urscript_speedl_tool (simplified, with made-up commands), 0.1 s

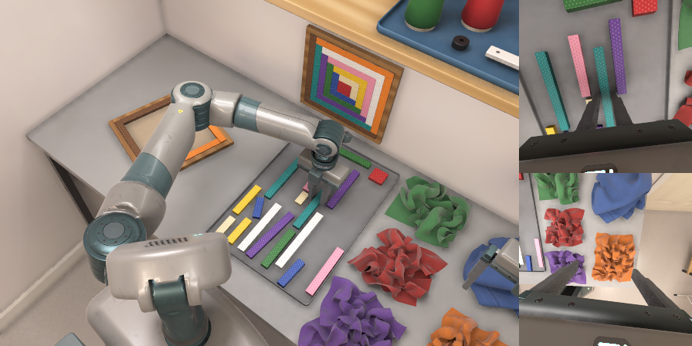R 452 891 329, 0 100 0, 72 0 -70, 128. L 156 1147 742, 0 100 0, 80 0 -61, 28. Camera 1172, -1 81 59, 100 1 0

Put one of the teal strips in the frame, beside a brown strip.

right: speedl(in_tool([0.000, 0.000, 0.000, 0.00, 0.00, 0.00]), a=5)
right: rq_move(0)
left: speedl(in_tool([0.003, -0.002, 0.007, 0.00, 0.00, 0.00]), a=5)
left: rq_move(255)
